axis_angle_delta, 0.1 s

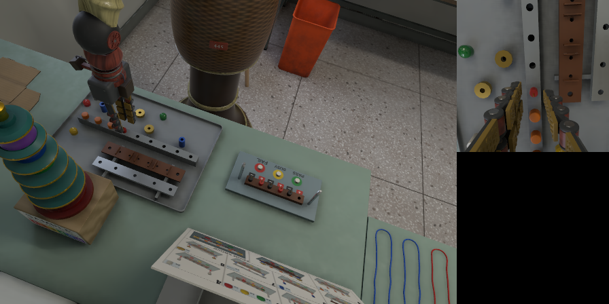R 540 -229 78, -1 0 -100, 96 -28 -1, 29. Base. Camera 1016 -1 743, -53 8 -84, -6 99 13

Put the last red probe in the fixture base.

position: 0.0 -0.2 -0.9; rotation: 0.09 0.10 -0.99 0.5
base: 0.0 0.0 0.0
